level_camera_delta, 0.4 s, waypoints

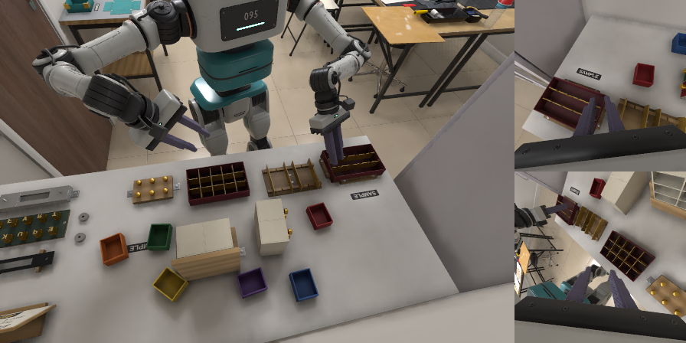R -136 521 448, 46 82 34, -66 57 -49, 44. L 291 646 495, 34 85 -41, -76 -1 -65, 22. Base. Camera 744, 4 83 56, 100 -5 0

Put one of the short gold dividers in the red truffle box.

R500500500 L444510491499553498500 B500500500
